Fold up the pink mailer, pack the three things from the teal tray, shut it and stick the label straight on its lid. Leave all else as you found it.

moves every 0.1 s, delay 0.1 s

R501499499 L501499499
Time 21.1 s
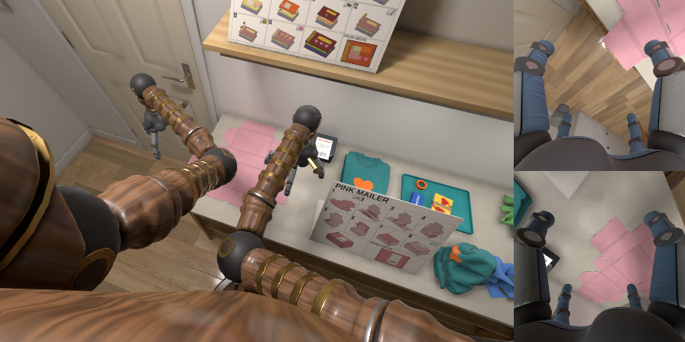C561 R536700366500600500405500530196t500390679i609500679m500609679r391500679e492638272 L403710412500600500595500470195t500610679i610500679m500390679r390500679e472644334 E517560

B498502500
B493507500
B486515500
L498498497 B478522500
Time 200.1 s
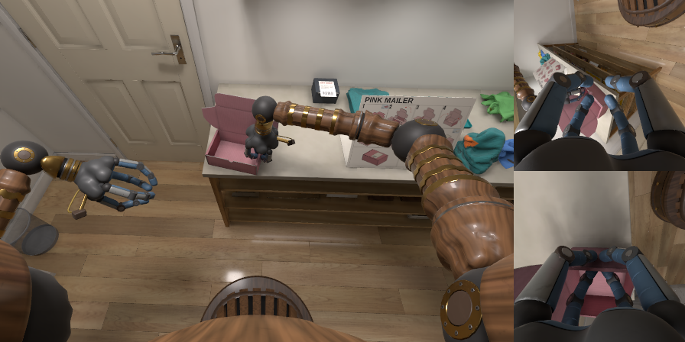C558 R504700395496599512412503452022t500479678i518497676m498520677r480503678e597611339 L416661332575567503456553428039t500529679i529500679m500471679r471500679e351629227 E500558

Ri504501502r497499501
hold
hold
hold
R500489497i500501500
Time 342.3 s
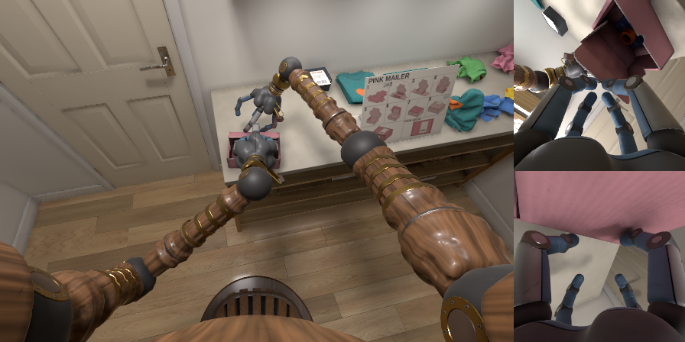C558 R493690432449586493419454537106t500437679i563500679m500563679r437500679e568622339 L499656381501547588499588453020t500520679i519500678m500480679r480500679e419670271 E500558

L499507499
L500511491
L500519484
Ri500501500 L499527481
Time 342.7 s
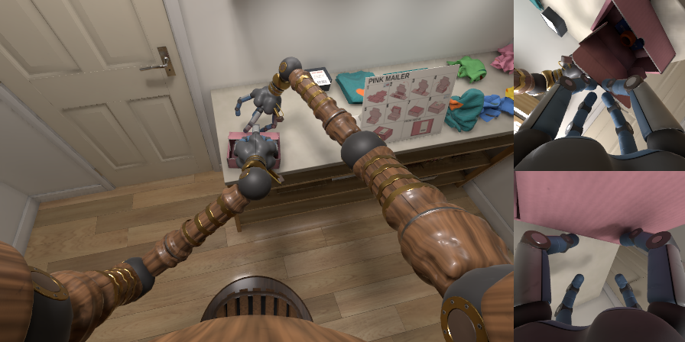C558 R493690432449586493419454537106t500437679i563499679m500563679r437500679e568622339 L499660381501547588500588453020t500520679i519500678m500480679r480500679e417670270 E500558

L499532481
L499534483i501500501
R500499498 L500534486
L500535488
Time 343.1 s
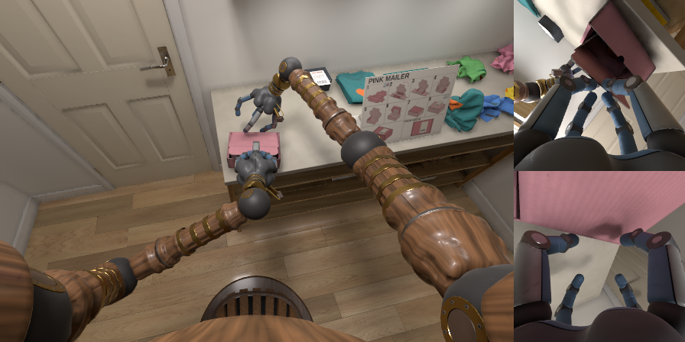C558 R493690432449586493419454537106t500437679i563500679m500563679r437500679e568622339 L499673373501546589500589454020t500520679i520500679m500480679r480500678e406667270 E500558

R500499497 L500535491r500501501
L500535494
L500531497
L500525500e501501497
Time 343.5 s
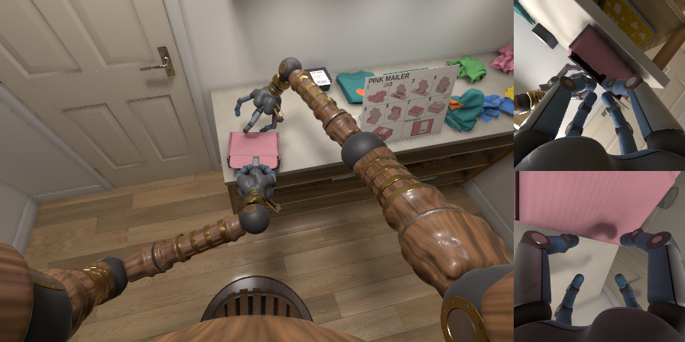C558 R493690431449586494419454537106t500437679i563500679m500563679r437500679e568622339 L499689370501546589500589454020t500520679i520500679m500480679r480500679e402666270 E500558

L500518503r499501500e503502497
L500513505i500501500
L500508506
L500505505
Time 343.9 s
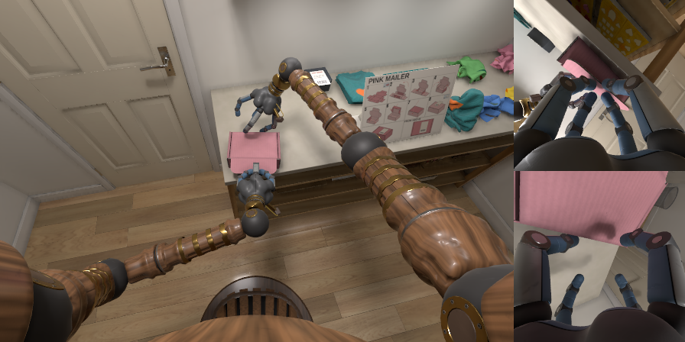C558 R493690431449586494419454537106t500437679i563500679m500563679r437500679e568622339 L499698371501546589500589454020t500520679i520498679m500480679r481499679e402666269 E500558

L500503505i500502500
L500500505i500502500r498502501
L500491504
L500481504t500499500
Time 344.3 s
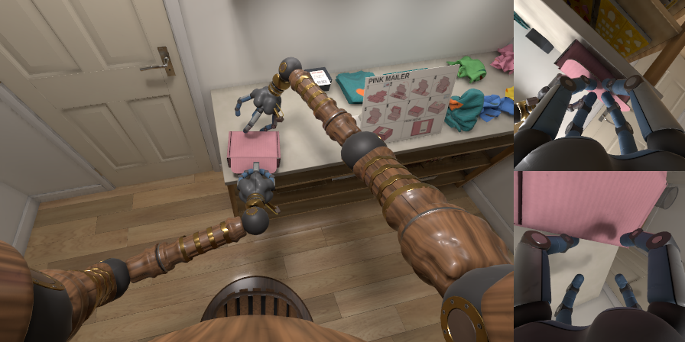C558 R493690432449586494419454537106t500437679i563500679m500563679r437500679e568622339 L499699373501547588500588453021t500521679i519500679m500480679r481500678e403666269 E500558

L500475507
L499474509i500499500
Rt500498500 L499474512t500497499
R499500495499501500500 L499476514t500496499
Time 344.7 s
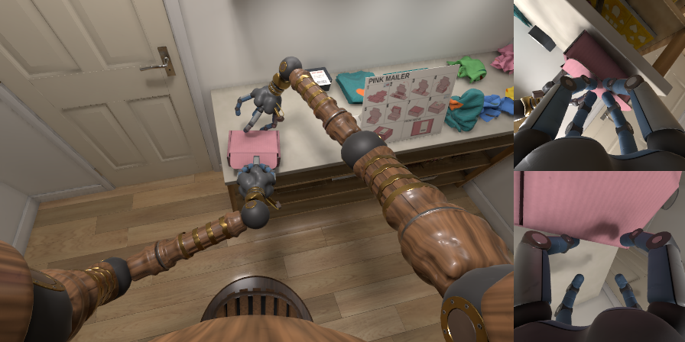C558 R493689432449586494419454536105t500439679i563500679m500563679r437500679e568622339 L499690374501548588499588452022t500522680i519501679m500480679r480501679e404666270 E500558

Rt500498500 L500484514
L500492513t500496498i501500500r498501501
L500498512t500496498
L500502511e507502499
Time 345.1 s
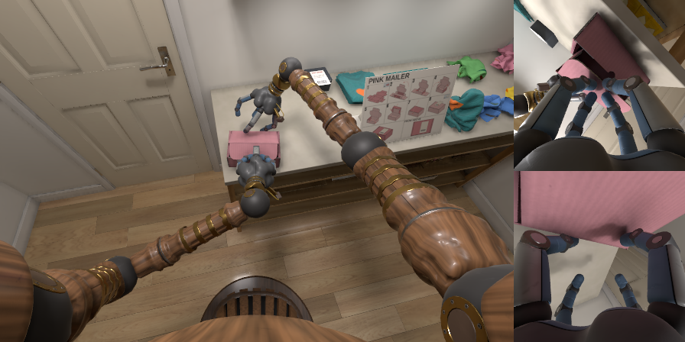C558 R493690431449586494419454535107t500437679i563500679m500563679r437500679e568622339 L499684380501548588499588452021t500521680i519499679m500480679r480500679e407667271 E500558

L500504510t500497499i501501501e506502498
L500505509t500499499
L500505507t500500499
L500504504t500502501r499499501
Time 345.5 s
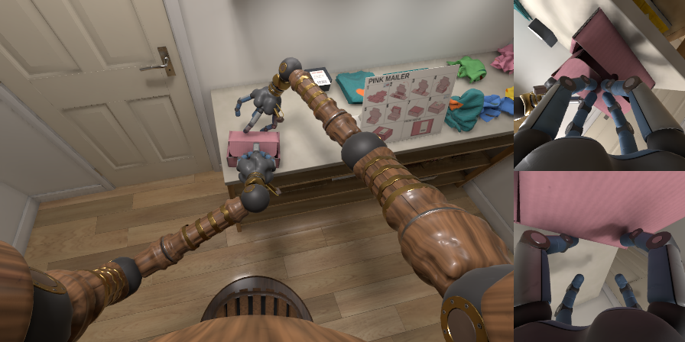C558 R493690431449586494419454536107t500436679i563500679m500563679r437500679e568622339 L499686384501547588500588453017t500517678i519500679m500481678r480501679e410668270 E500558

L499503504
L499503504i501499500m500497502r500498500
Rt500501500 Lr500498500
Li500499500m500495503
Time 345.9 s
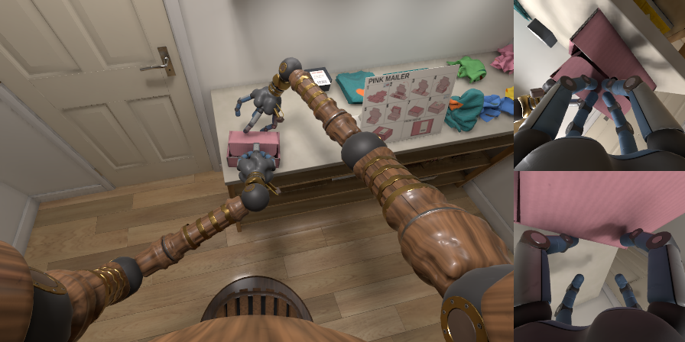C558 R493690431449586494419454536107t500436679i563500679m500563679r437500679e568622339 L499688386501547588500588453016t500519679i520501679m500483677r479501680e410668270 E500558

L499500501r500499500
Lm501493504
Lr501499500
Lm501492505r501500500
Lm501492505
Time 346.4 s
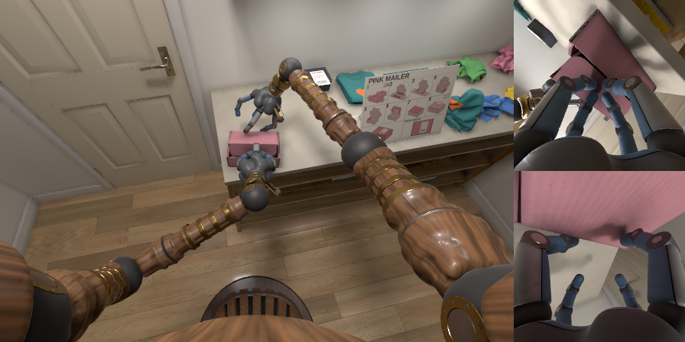C558 R493690431449586494419454536106t500437679i563500679m500563679r437500679e568622339 L499688386501547588500588453016t500519679i520500679m500483677r479499679e410668270 E500558

Lm501492505
Lm501492504
Lm501492503r500500499
hold
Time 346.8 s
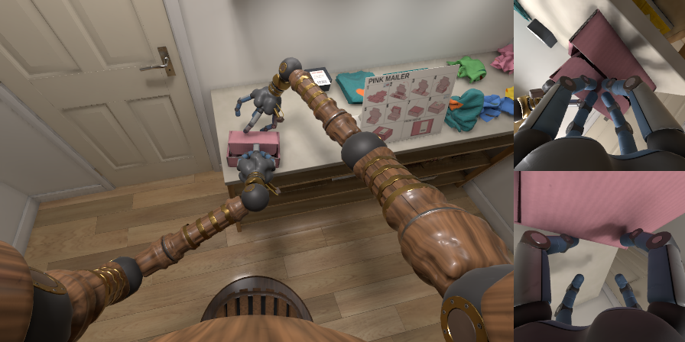C558 R493690431449586494419454536106t500437679i563500679m500563679r437500679e568622339 L499688386501547588500588453018t500519679i520500679m500482679r480500679e410668270 E500558

R500500498 L500502500m501492503
R500502498 L500506499
R499503498 L499508498m501493503
R499505498 L499509497
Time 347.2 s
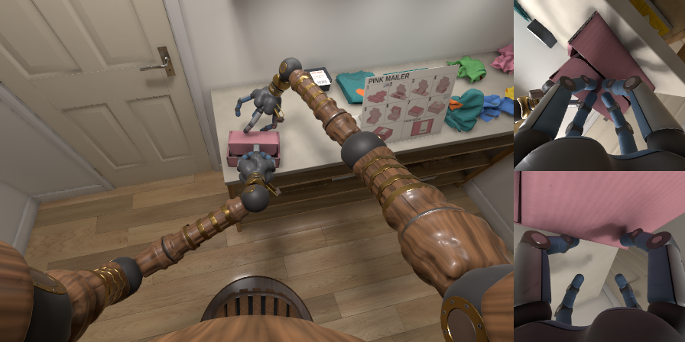C558 R493690432449586494419454536105t500438679i563500679m500563679r437500679e568622339 L499689386501547588500588453020t500519679i520500679m500480679r480500678e410668270 E500558

R499506498 L499509497
R500506498t500498500 L499509497m501495502
R500505498t500497500 L500507497
Rt500496501 Lm501496502
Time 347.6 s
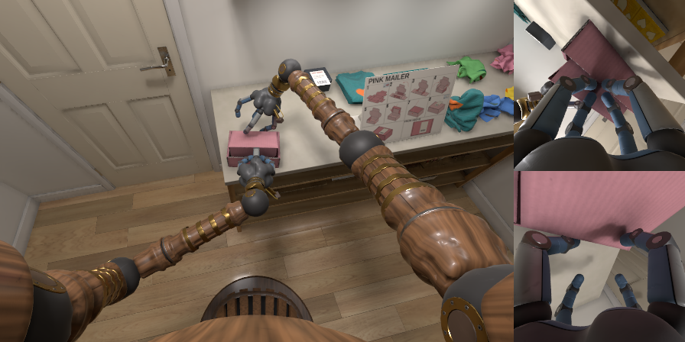C558 R493692432449586493418455536103t500440678i563500679m500563679r437500679e567621340 L499693384501547589500589453021t500519679i520500679m500478680r480500678e408668270 E500558

Rt500496501
hold
Lm501497502
L500496496
Rt500497500 L499492490
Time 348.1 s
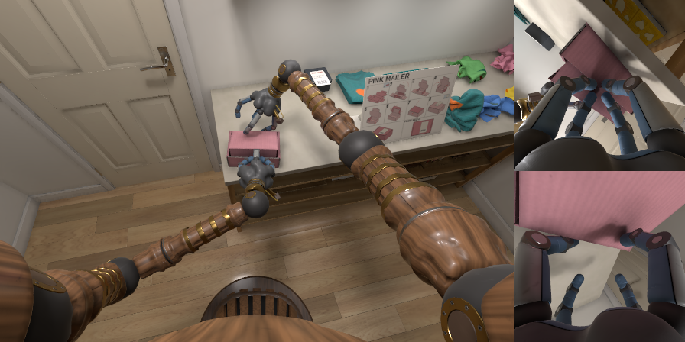C558 R493693432449586493418455536106t500437679i563500679m500563679r437500679e567621339 L499694383501547588499588453021t500519679i520500679m500479679r480500678e408668270 E500558

L499486488497502500500
L499479487493505500500m499502499
L498473490489509501500m499504498
Rt500501500i500499500 L499469493486512501500
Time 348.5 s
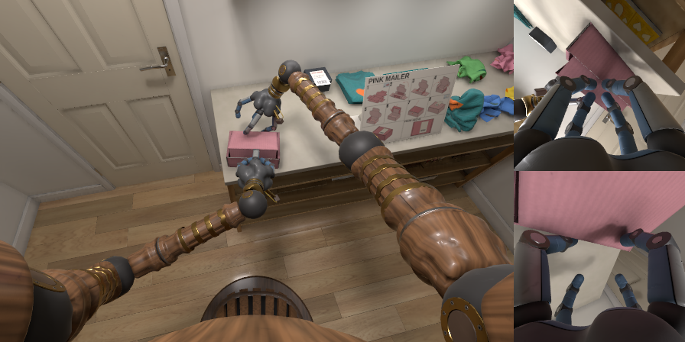C558 R493693432449586493419454536108t500435679i563501679m500563679r437500679e567622339 L499689379504551586498586449023t500519679i520500679m501477681r480500678e404666271 E500558

L499471494486512500500
L500478495489510500500
Rt500501500 L499485502490509501500
Rt500501500 L497491511487510502500
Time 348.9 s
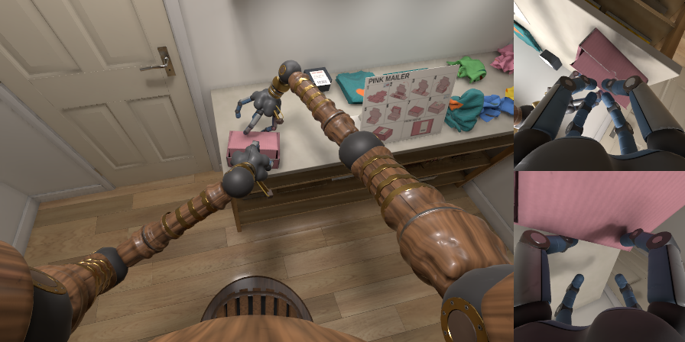C558 R493693432449586493419454537107t500436679i563500679m500563679r437500679e567622339 L499678376517566573487575435020t500519679i520500679m500480679r480500678e401663276 E500558

Rt500501500i500499500 L495494517483513502500
Rt500501500 L495494520481515501500
L494493522481516501500
L494492523480517500500
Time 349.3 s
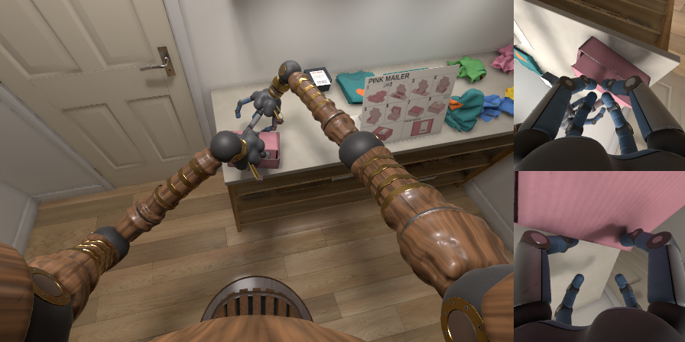C558 R493693432449586493419454537107t500437679i563500679m500563679r437500679e567622339 L498676382526582550472557422020t500519679i520500679m500480679r480500678e400657291 E500558

R500497499t500504500i496499500m500496500r504500500 L495493524479518499500
R500489502t500510500i491500500m500490500r510500500 L495498525480517499500
R503481505t500513500i488500500m500488500r512500500 L496503523484514499500
R512474503t500513500i488500500m500488500r512500500 L499511516492508498500e506482522
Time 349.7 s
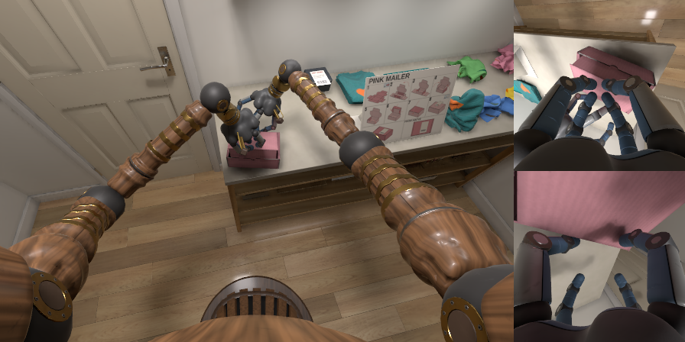C558 R493691432449586493419455537098t500441679i559500679m500559679r441500679e567621339 L496674391535592515451532419020t500519679i520500679m500480679r480500678e398641313 E500558

R521472499t500513500i488500500m500487500r512500500 L501517507498502499500
R528471496t500513500i488500500m500487500r512500500 L501519499
R531471494t500513500i488500500m500487500r513500500 L501519495
R533471494t500511500i488500500m500487500r513500500 L500519495t500501500
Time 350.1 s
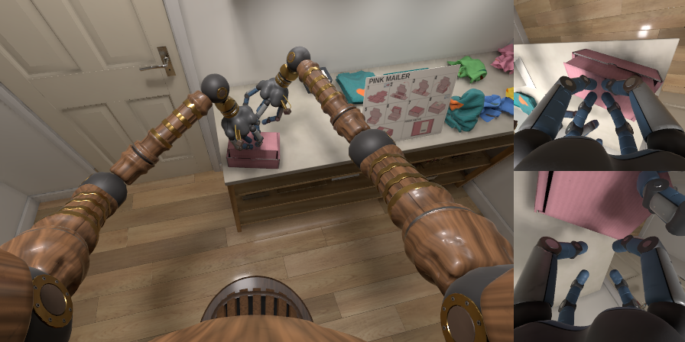C558 R501680433449586494419455537064t500459679i544500679m500543679r456500679e575620338 L496681395537593505446526420019t500519679i520500679m500480679r480500678e400638317 E500558

R532472495t500506500i489500500m500494500r506500500 L500518496
R529475496t500503500i495500500m500494500r506500500 L500515497
R524478497t500502499i498500499m500497499r503500499e515490503 L500512498t500502501
R518483497t500501500i498500500 L499510498
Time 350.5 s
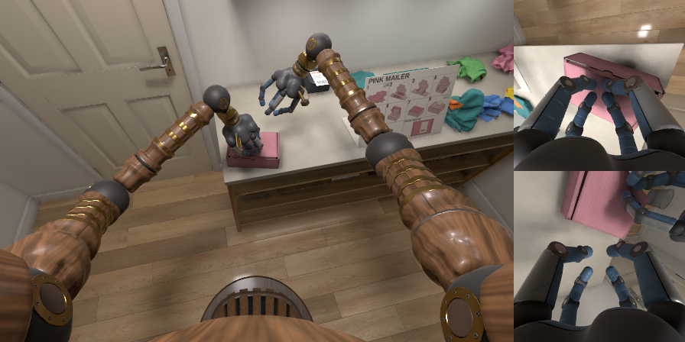C558 R515668431449586494419454537043t500470679i532500679m500532679r467500679e584621337 L496689394537593505446526420019t500519678i520500679m500480679r480500678e400642313 E500558

R512489497r502500500 L499509498
R505494498 L500505498
hold
Lt500503502r499501501
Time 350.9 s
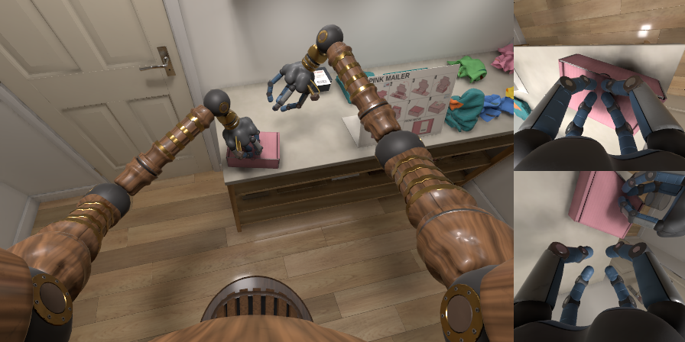C558 R520663431449586494419454537040t500470679i530500679m500530678r470500679e589619337 L495691394537593506446527420019t500518678i520500679m500480679r481499678e401643312 E500558

Lt500504502r499502501
hold
Lr499502501
R502499499500502500500t500503500i497500500m500497501r503500500 L499499499t500507502i502500500m500498499r496502501
R507499501501507499500t500504498i495500498m500497499r505500498 L497490499500501500500
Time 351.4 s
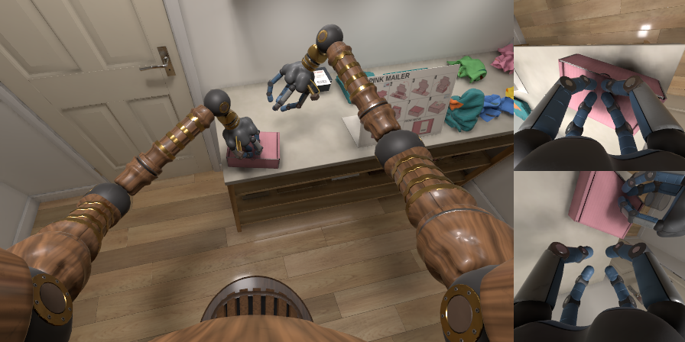C558 R520663431449586493419454537040t500470679i530500679m500530678r471500679e589618337 L495691394537593506446527420019t500518678i520500679m500480679r481499678e401643313 E500558

R514500502503512498500t500502500i499500500m500499500r501500500 L493482498501504501500t500507502m500498500r496501501e493489507
R521500504504518497500i499500500m500499500r500499500 L486480496504512503500t500501500r499500500e487485508
R525501504504523498500 L481483494507519505500t500497499r501499500e484484507
R527501506505525499500 L479490492508524507500e483484507
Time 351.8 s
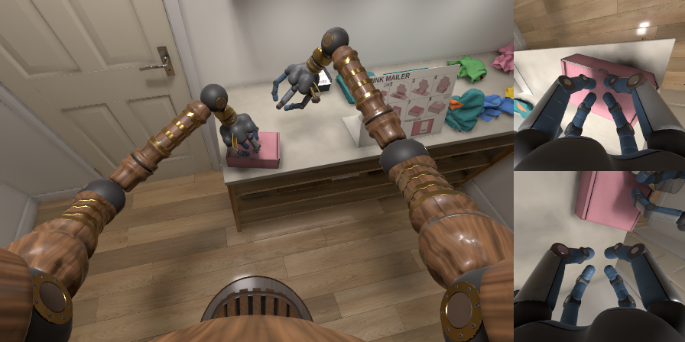C558 R526663432451587505425455549035t500473679i527500679m500528679r473500679e594624331 L492686393535593505438527426028t500525680i522500679m500478679r477501679e397640314 E500558

R527502507506526500500 L479494492508526508500e484483507
R528502508507527501500 L479495493507526507500e484482506
R528502507507527502500 L478495493506526507500
R528502507508526503500 L478495492505527508500
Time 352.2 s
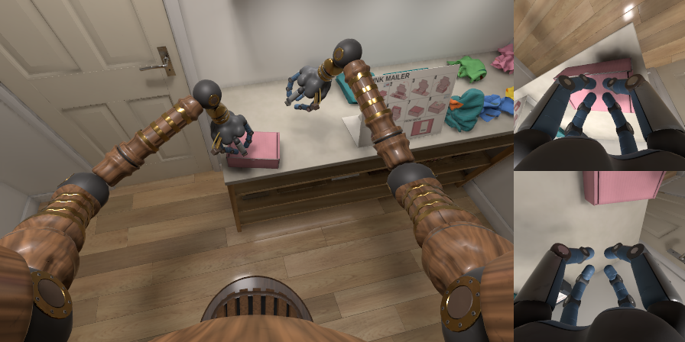C558 R539664437459586531450450571035t500473679i527500679m500527679r473500679e600635320 L482683390527596505413527458025t500522679i522500679m500478679r478500679e389633315 E500558

R528503507508526505500 L479495492505527507500
R528503507509526506500 L480495493504527507500
R527503508510525507500 L480495492504527507500
R527504508511524508500 L479495492503527507500
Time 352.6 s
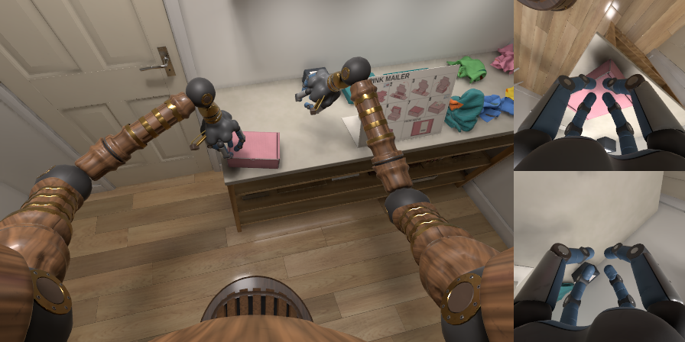C558 R552665442470578555484439578034t500473679i527500679m500527679r473500679e599646308 L473681387518598504402518499025t500522679i522500679m500478679r478500679e382626317 E500558

R527504508511524509500 L479496492503527507500e486478506
R527504508512523511500 L479495493502527507500
R527505508512522511500 L479495493501526507500
R526508508513522511500 L481495493501526506500
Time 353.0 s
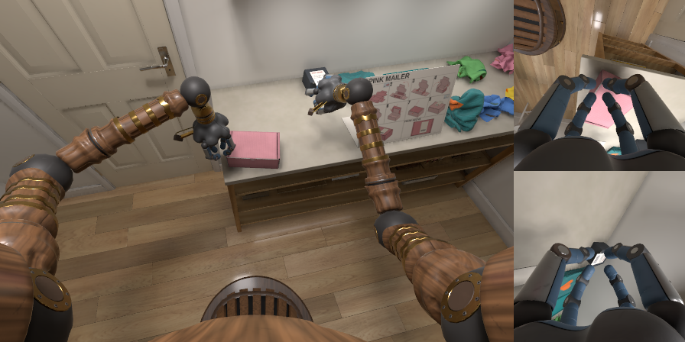C558 R565666447483564575521428566034t500473679i527500679m500527679r473500679e592657296 L463679384509600503409507540025t500522679i522500679m500478679r478500679e375617318 E500558

R522513508512523511500 L482496493501524506500
R517521507510524509500 L485497494500518505500
R512525506508522507500 L490497496499512503500
R506523504506518505500 L496498498499506502500
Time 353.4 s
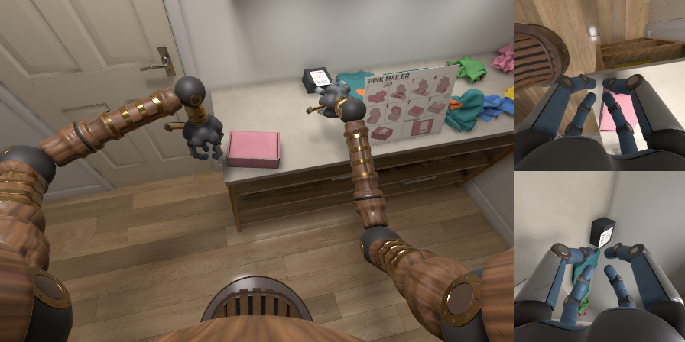C558 R576672451502549587552425541034t500473679i526500679m500527679r473500679e583663289 L455678382501600502428499569025t500522679i522500679m500478679r478500679e370610319 E500558

R503517503504513503500 L500499499500502501500
R501509501503507501500
R500502499501502500500
hold
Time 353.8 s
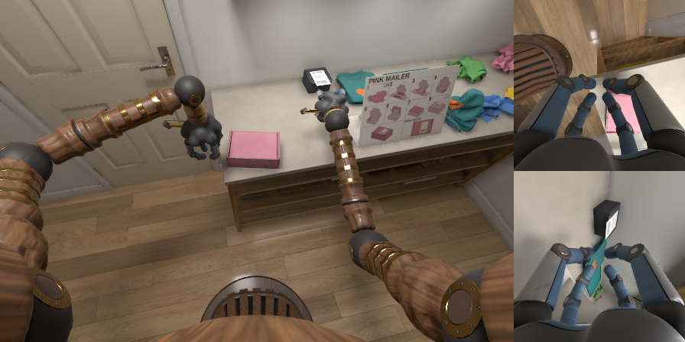C558 R579679453517544588563426525034t500473679i527500679m500527679r473500679e577665288 L454678381500600502432499574025t500522679i522500679m500478679r478500679e370608319 E500558

hold
hold
hold
hold
R500499500
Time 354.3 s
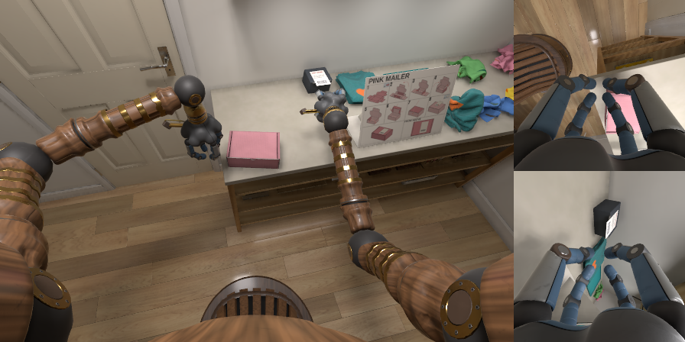C558 R579679453517544588563426525034t500473679i527500679m500527679r473499679e576665288 L454678381500600502432499573025t500522679i522500679m500478679r478500679e370608319 E500558

hold
R500499499
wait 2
B503499500
B511498500
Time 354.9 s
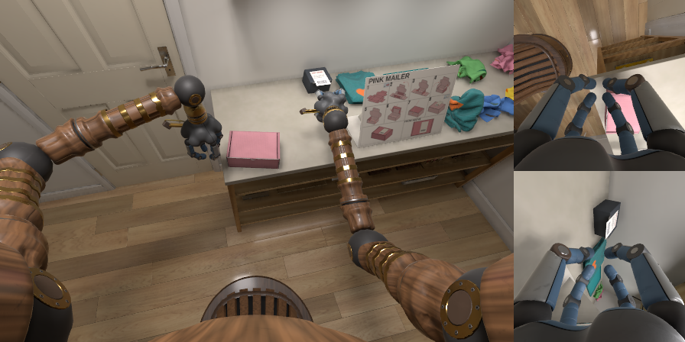C558 R578679453517544588563426525034t500473679i527500679m500527679r473499679e576665288 L454678381500600502432499573025t500522679i522500679m500478679r478500679e370608319 E500558

B521496500
B529494500
B536492499
B539492499
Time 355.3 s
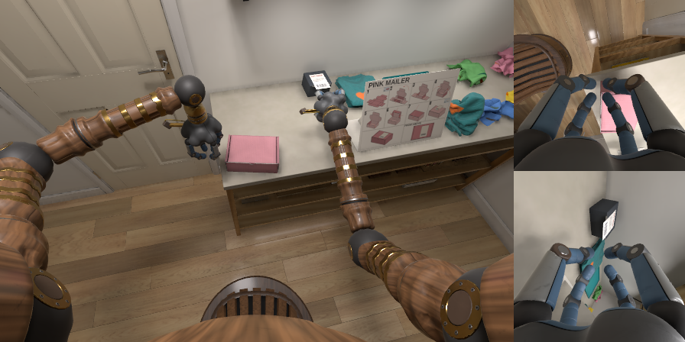C558 R579679454517544588562426525034t500473679i527500679m500527679r473499679e577665290 L454677383500600502432499573025t500522679i522500679m500478679r478500679e370608321 E500558

B539492500
B537492500
B532493500
B525495500
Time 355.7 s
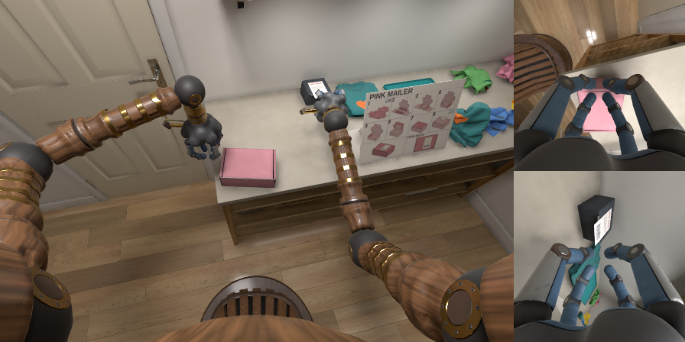C558 R578679453517544588563426525034t500473679i527500679m500527679r473500679e576665287 L454678381500600502432499573025t500522679i522500679m500478679r478500679e370608318 E500558

B517497500
hold
hold
hold
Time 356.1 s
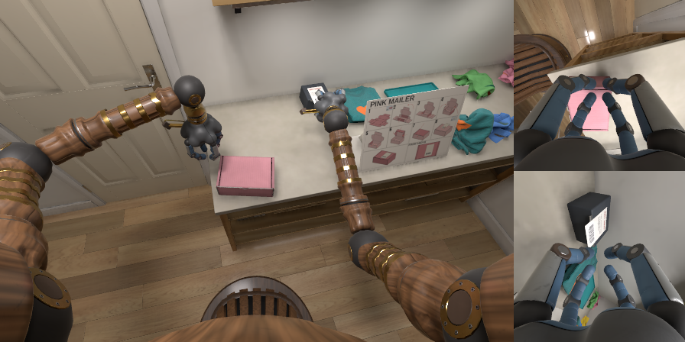C558 R578679452517544588563426525034t500473679i527500679m500527679r473500679e576665286 L454678380500600501432499573025t500522679i522500679m500478679r478500679e369608317 E500558

hold
hold
hold
hold
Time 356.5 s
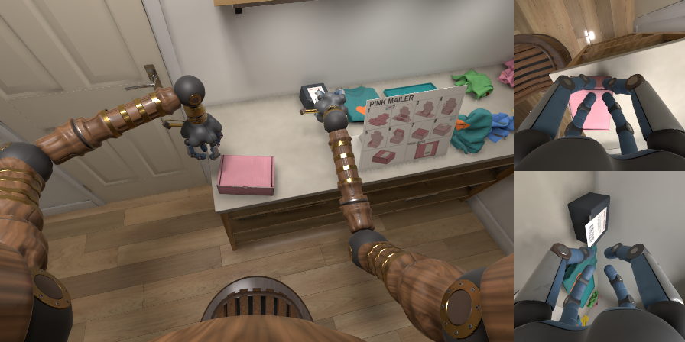C558 R578679453517544588563426525034t500473679i527500679m500527679r473499679e577665289 L454677382500600502432499573025t500522679i522500679m500478679r478500679e370608320 E500558

hold
hold
hold
R501508503505500501500t500503499i498500500m500498500r502501500
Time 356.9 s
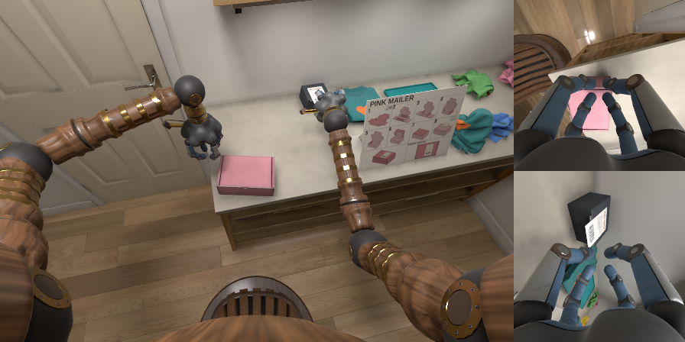C558 R578679453517544588563426525034t500473679i527500679m500527679r473500679e576665288 L454677381500600502432499573025t500522679i522500679m500478679r478500679e370608319 E500558

R501518507509500502500i498500499m500498499r502500499
R501524508511500502500t500506498i493500497m500492497r507500497
R502524508513501502500t500499500i500501500m500499500r501500500
R502524508513500503500t500503498i495500498m500495498r505500498
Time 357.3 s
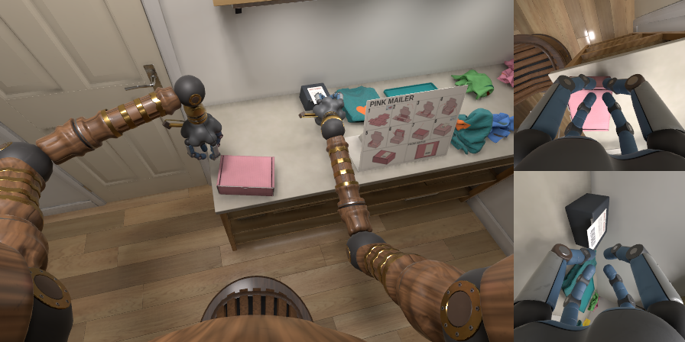C558 R579685456516535592564425517028t500477678i524500677m500524678r476500678e575666287 L454678381500600502432499573025t500522679i522500679m500478679r478500679e370608319 E500558

R500522509511499503500t500500501i502500502m500501502r498500502
R499515511507499501500t500501500i499500500m500499500r501500500
R496508513504500500500t500504498i493500497m500493497r507500497
R497503513t500501500i499500500m500499500r501500500
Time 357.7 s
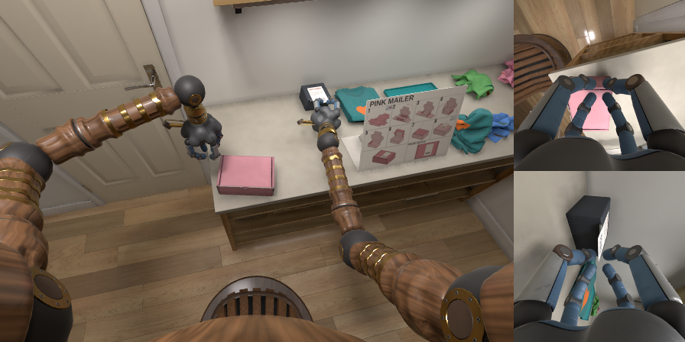C558 R579694461515521597566426506025t500478678i523500678m500522678r477500678e570665289 L454677381500600502432499573025t500522679i522500679m500478679r478500679e370608319 E500558

R497501511t500503499i496500498m500495498r504500498
R499498510t500497502i504500503m500504503r496500503
R499499507m500504502
R499499503
